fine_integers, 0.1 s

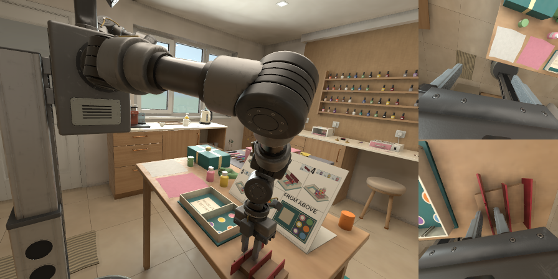R 374 -498 35, 0 0 -100, 8 -100 0, 26. L 428 428 468, 0 0 -100, 0 -100 0, 110. Base. Camera -28 -772 466, 60 76 -22, 79 -60 8
37376,-49756,3517,31377,1301,24,2603,42805,42800,46771,31416,4,-3,11000,0,0,0

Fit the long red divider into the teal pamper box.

37377,-49751,3496,31379,1301,18,1803,42802,42795,46774,31414,7,0,11000,0,0,0
